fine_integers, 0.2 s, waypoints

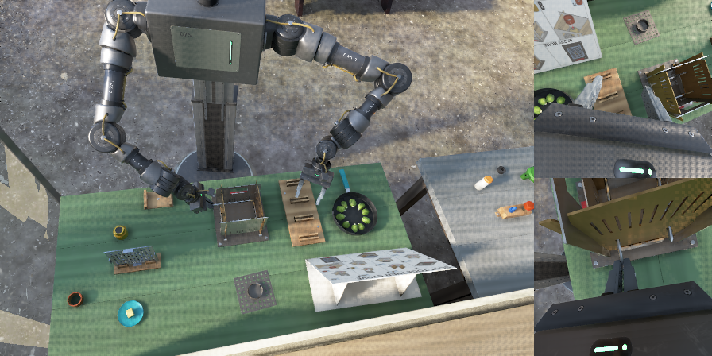R 448 26 72, -9 49 -87, 98 19 0, 5. L 477 392 257, 54 -18 -82, -32 -95 0, 70. Base. Camera 1062 110 1460, -48 9 -87, -1 99 11
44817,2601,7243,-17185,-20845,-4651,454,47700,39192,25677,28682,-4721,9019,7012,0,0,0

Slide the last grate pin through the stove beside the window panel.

44724,2968,7228,-17188,-20854,-4657,0,47696,39224,25666,28680,-4718,9019,7012,1,0,3
